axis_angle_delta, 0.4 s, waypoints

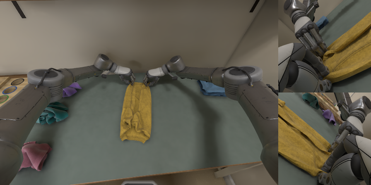R 734 -65 796, 7 25 -97, 0 97 25, 0, tips 18 48 132, 18 63 135, 6 61 135, -11 56 131. L 754 66 796, 8 -25 -96, 0 97 -25, 0, tips 19 -49 131, 25 -64 136, 7 -62 135, -12 -57 132. Base. Head 0 46. Camera 136 0 1342, 69 0 -72, 0 -100 0

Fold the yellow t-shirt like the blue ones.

right position: -0.3 0.0 0.8; rotation: -0.82 -0.51 0.28 0.3; thumb: 0.3 2.9 -1.6; index: 0.3 -2.3 -1.0; middle: 0.0 -0.9 -0.5; ring: 0.0 0.1 0.0
left position: -0.4 0.0 0.6; rotation: 0.99 -0.12 -0.10 0.4; thumb: 0.3 -2.7 -1.5; index: -0.3 2.3 -1.0; middle: -0.1 1.2 -0.6; ring: 0.0 0.1 0.0
base: 0.1 0.0 0.0
head: 0.3 -0.4
